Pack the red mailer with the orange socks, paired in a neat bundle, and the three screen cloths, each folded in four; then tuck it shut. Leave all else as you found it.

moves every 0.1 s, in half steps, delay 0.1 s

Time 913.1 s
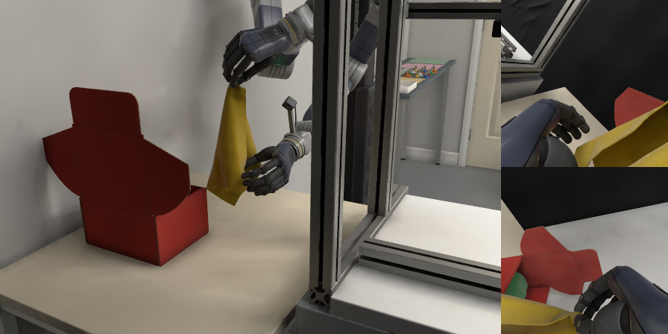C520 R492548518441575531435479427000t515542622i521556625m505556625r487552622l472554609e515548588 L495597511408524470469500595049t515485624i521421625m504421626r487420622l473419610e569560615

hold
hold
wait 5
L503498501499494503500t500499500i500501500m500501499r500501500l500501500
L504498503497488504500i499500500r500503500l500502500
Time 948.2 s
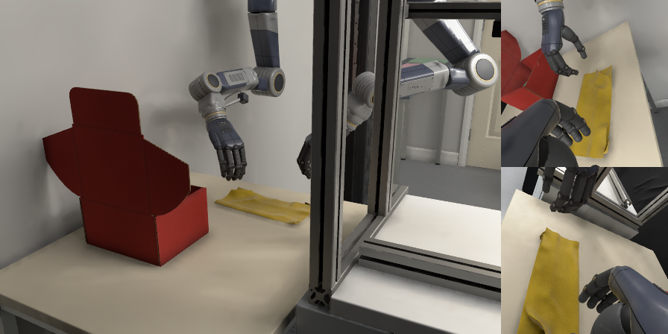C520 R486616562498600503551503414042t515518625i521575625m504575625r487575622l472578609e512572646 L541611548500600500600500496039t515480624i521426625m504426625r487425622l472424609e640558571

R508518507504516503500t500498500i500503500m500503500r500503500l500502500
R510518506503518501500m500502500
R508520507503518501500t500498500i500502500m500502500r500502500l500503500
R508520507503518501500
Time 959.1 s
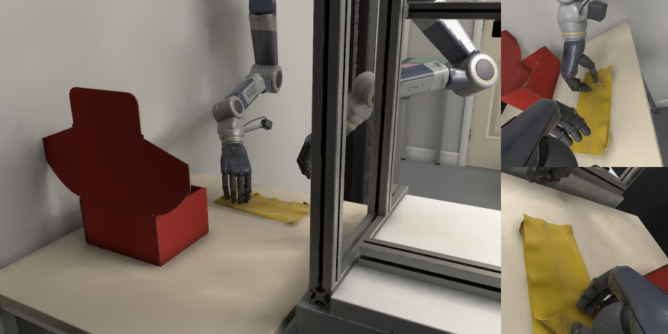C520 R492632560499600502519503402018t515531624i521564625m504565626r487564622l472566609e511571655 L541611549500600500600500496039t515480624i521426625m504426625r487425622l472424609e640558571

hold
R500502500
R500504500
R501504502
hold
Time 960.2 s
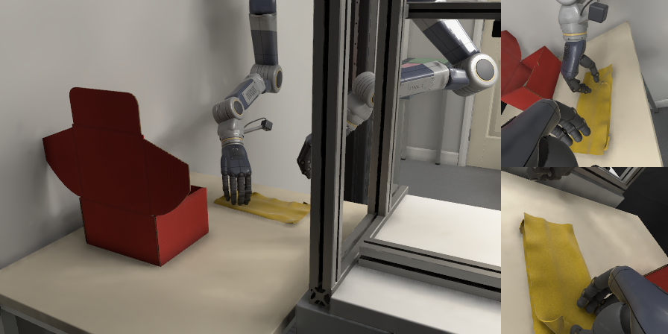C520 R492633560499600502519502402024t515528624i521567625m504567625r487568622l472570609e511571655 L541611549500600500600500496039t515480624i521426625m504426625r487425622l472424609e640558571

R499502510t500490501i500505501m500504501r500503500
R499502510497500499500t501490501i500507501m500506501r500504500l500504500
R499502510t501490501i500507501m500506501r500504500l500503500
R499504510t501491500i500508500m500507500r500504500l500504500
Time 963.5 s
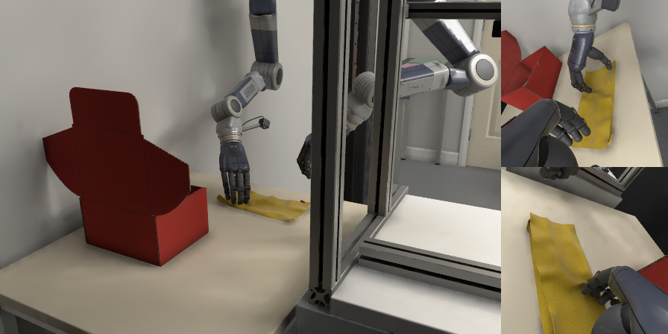C520 R491633566500600500519500402076t515500624i521588625m504594625r487588622l473588609e512570662 L541611549500600500600500496039t515480624i521426625m504426625r487425622l472424609e640558571

Rt500513500i500495500m500495500r500497500l499500499
Rt500508500m500496500r500496500l499499499
Rt500504500i500498500m500496500r500495500l499498499
Ri500497500m500496500r500494500l499498498
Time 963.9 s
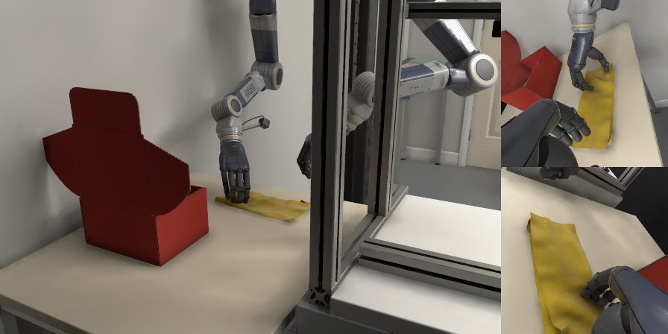C520 R491633566500600500519500402060t515511624i521582625m504588625r487584622l473583611e512570661 L541611549500600500600500496039t515480624i521426625m504426625r487425622l472424609e640558571

Ri500498500l499498498
Rt500502500m500498500r500497500l500499499
Rm500498500r500498500l500499500
Rt500501500m500499500r500499500
R500504504t500498500i500504500m500502500r500504500l500503500
R499504507t500496500i500506500m500503500r500509500l500508500
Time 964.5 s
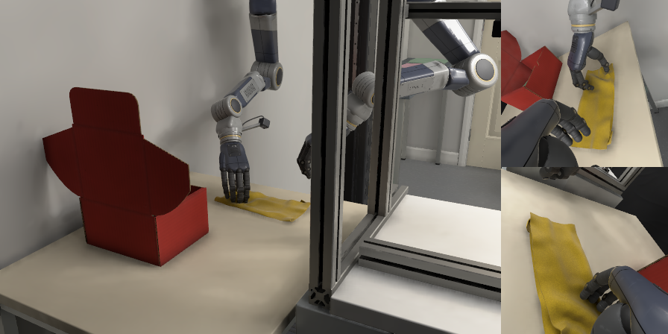C520 R491633566500600500519500402057t515510625i521581625m504584625r487578622l472580609e512570661 L541611549500600500600500496039t515480624i521426625m504426625r487425622l472424609e640558571

R499504510t500488500i500514500m500511500r500517500l500515497
R499504510t500494500i500506500m500503500r500508500l501505500
R499504510t500487499i500510499m500509500r500511499l500507498
Rt501489499i500506500m500507500l500505498
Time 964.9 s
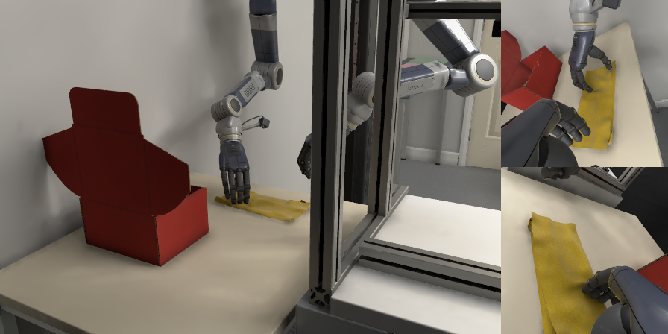C520 R491633567500600500519500402073t515503625i521591626m504591625r487592622l473592608e512569662 L541611549500600500600500496039t515480624i521426625m504426625r487425622l472424609e640558571

R499504507t501488499m500508500r500506500l500506497
Rt501492499m500506500
R500502504
hold
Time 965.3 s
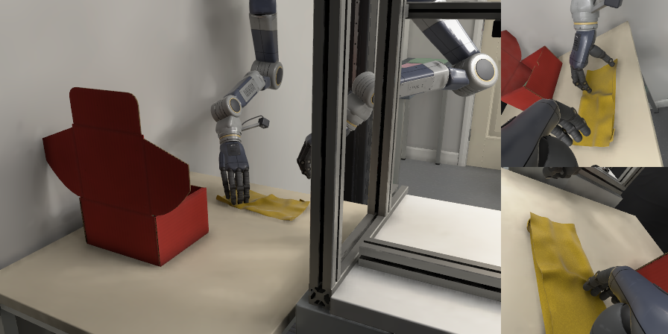C520 R491633568500600500519500402091t515492624i521598626m504598625r487599622l473595607e512569663 L541611549500600500600500496039t515480624i521426625m504426625r487425622l472424609e640558571

hold
Rt500503501i500499500m500500501r500495500l499500500
Rt500510502i500497500m500498500r500494500l499499500
R501500502t500514502i500495501m500496500
R501498502t500513502i500495501
R501498502t500511501i500496501m500497500r500499500l499502499
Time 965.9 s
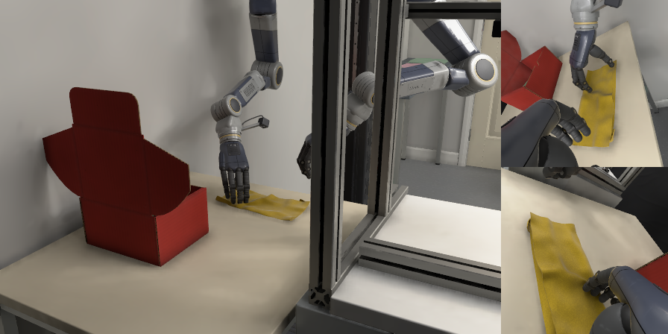C520 R491633568500600500519500402084t515497625i521595626m504597625r487593622l473591608e512569663 L541611549500600500600500496039t515480624i521426625m504426625r487425622l472424609e640558571

R501496502t500508500i500497500m500498500r500498500
R501488502m500498500l499502499
R501482502t500504499i500498499m500497500r500498500l499502500
R501482502t500491499i500504499m500501500r500503500l499505498
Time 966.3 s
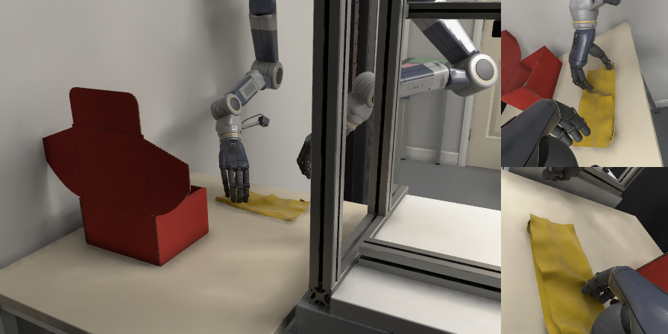C520 R491632568500600500519500402068t515509626i521590626m504594625r487591622l473590609e512569663 L541611549500600500600500496039t515480624i521426625m504426625r487425622l472424609e640558571

R499484503500496500500t500493499i500502499m500499500r500501500l500504499
R498486501498486501500
R498490501498476501500t500502499i500496500m500495500r500496500l500497501
R497494502500472500500t500503500i500498500m500498500
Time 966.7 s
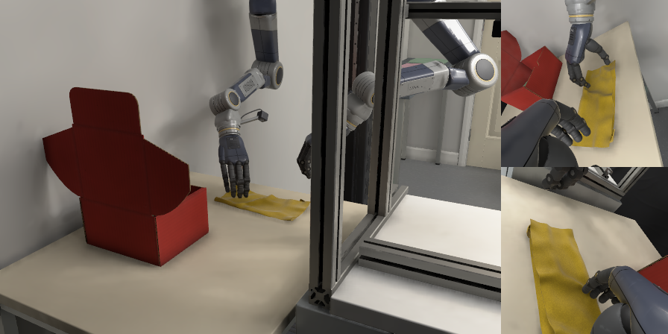C520 R491628568500600499524500403074t515503625i521592625m504592625r487593622l473593608e512569663 L541611549500600500600500496039t515480624i521426625m504426625r487425622l472424609e640558571

R497494502502470499500t500501500r500499500l500498501
R497494502500470500500t500502500m500499500r500496500l500499500
R495492503500472500500t500506500i500497500m500498500r500495500l500498500
R495492503500472500500t500504500i500495500m500495500r500496500
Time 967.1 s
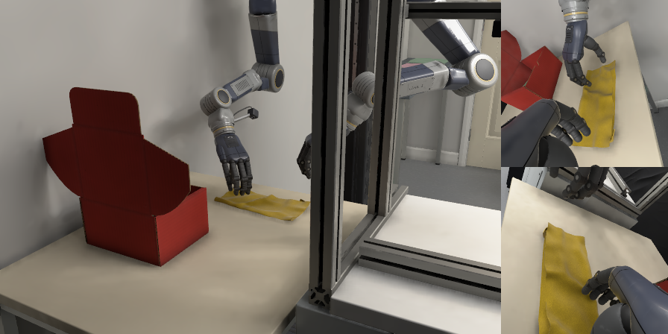C520 R490627568500600499545500411070t515505624i521590625m504590625r487589622l473588609e512571657 L541611549500600500600500496039t515480624i521426625m504426625r487425622l472424609e640558571

R497494502500472500500t500505500i500495500m500495500r500495500l499496500
R497494502500472500500t500504500i500495500m500495500r500495500
R497494502500470500500t500504500i500495500m500495500r500495500l500497500
R497492502502470499500t500504500i500495500m500495500r500495500l500497500
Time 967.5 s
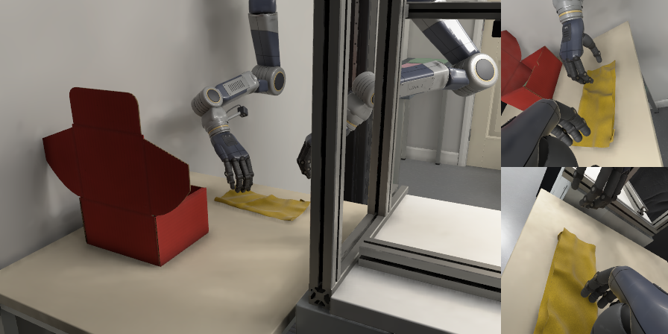C520 R489626568500600499563500422058t515511624i521584625m504584625r488582622l472583610e512572650 L541611549500600500600500496039t515480624i521426625m504426625r487425622l472424609e640558571

R497492502502472499500t500504500i500495500m500495500r500495500l500497500
R495494503500472500500t500504500i500495500m500495500r500495500l500497500
R497494502500476500500t500504500i500495500m500495500l500497500
R499496503500486500500t500501500i500499500m499500500l500497500
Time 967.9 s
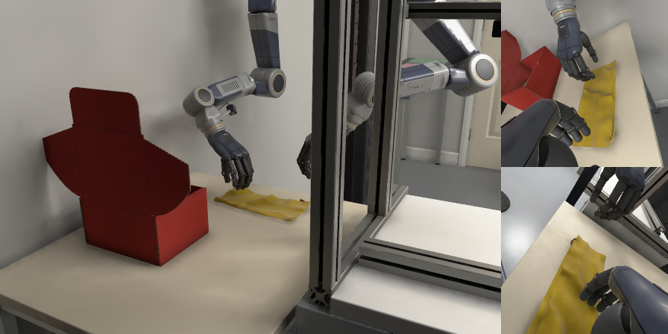C520 R488625568500600499578499438047t515516624i521578625m504578625r488576622l472580610e512572641 L541611549500600500600500496039t515480624i521426625m504426625r487425622l472424609e640558571

Rt500505500i500497500m500499500
Rt500499500i501500500
Rt500504500i500497500m500498500
Rt499500500i501500500
Rt500501500i499500500m500499500
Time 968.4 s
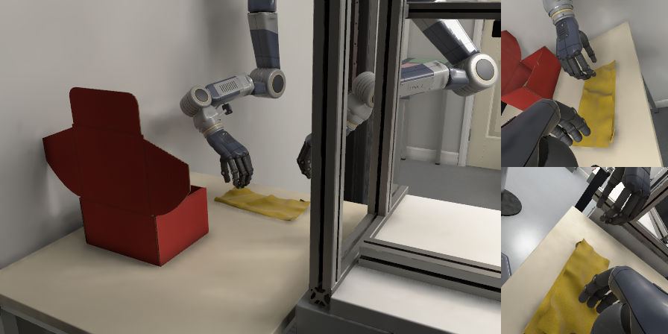C520 R488624568500600499582499443040t515519625i521574625m504575625r488575622l472577610e511572639 L541611549500600500600500496039t515480624i521426625m504426625r487425622l472424609e640558572

R500502500i500501500
R500508500
R502512499
R503514498499500498500
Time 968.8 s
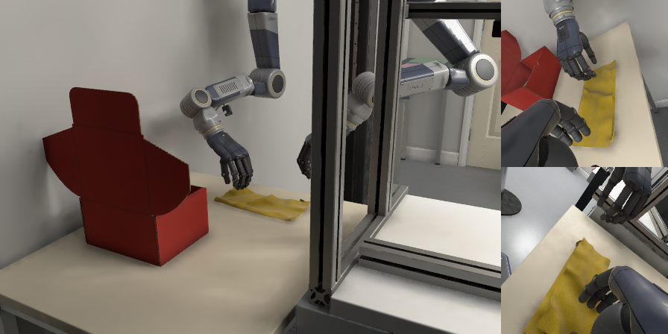C520 R488625568500600500582499443040t515520625i521574625m504575625r488575622l472577610e511572639 L541611549500600500600500496039t515480624i521426625m504426625r487425622l472424609e640558571

R503514498
R503514498499498498500
R503514498
R503514498497500499500
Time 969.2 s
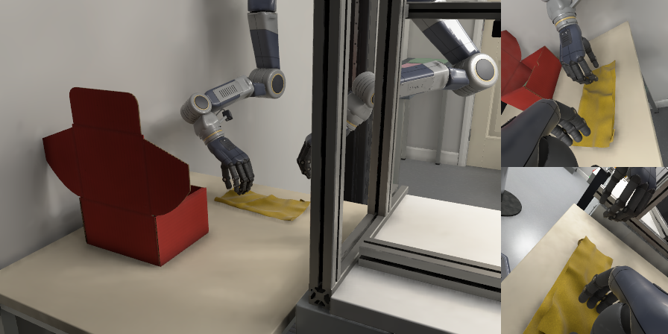C520 R488629567502600499583498444040t515520625i521574625m504575625r488575622l472577610e511572638 L541611549500600500600500496039t515480624i521426625m504426625r487425622l472424609e640558572

R502514499
R501512502499500498500
R501510502
R501510502
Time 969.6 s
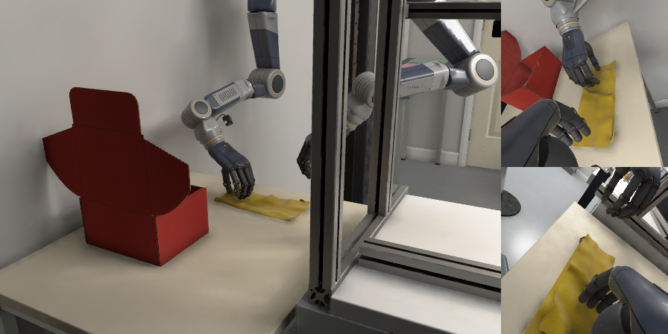C520 R489632567503600498582497444040t515520625i521574625m504575625r488575622l472577610e511572637 L541611549500600500600500496039t515480624i521426625m504426625r487425622l472424609e640558572

R501508502
R499506503
hold
R501506502t500499500
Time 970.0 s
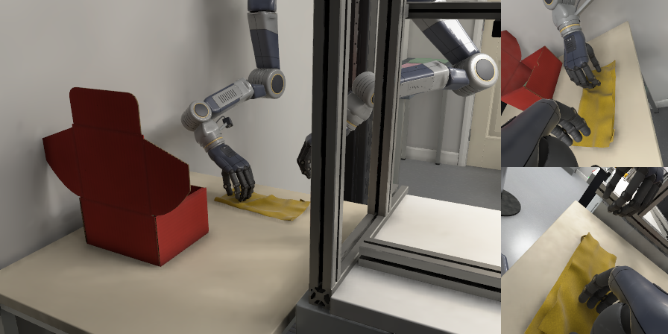C520 R489633567503600498582497443040t515520624i521574625m504575625r488575622l472577610e511572637 L541611549500600500600500496039t515480624i521426625m504426625r487425622l472424609e640558571

Rt500501500i500499500r500496500l500496500
R503506501t500505500i500497500m500499500r500494500l500494500
R503506501t500510498i500495499m500498499
R504506500
